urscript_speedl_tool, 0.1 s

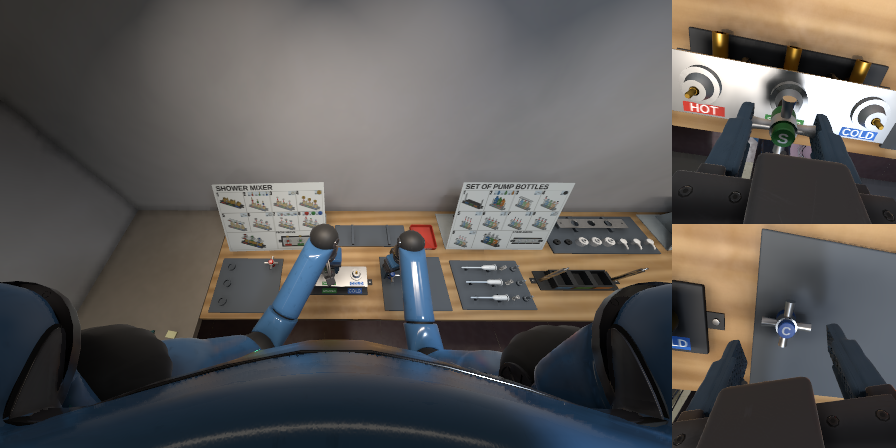R 220 810 312, 0 100 0, 94 0 33, 78. L -31 743 293, 0 100 0, 100 0 -1, 55. Base. Head 0 57. Camera 890, 0 84 54, 100 0 0

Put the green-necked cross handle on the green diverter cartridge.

speedl(in_tool([-0.002, 0.001, 0.006, -0.02, 0.01, 1.42]), a=5) # right
rq_move(44) # right
speedl(in_tool([0.000, 0.000, 0.000, 0.00, 0.00, 0.00]), a=5) # left
rq_move(148) # left
set_base([0.000, 0.000, 0.00])
set_head([0.00, 0.00])
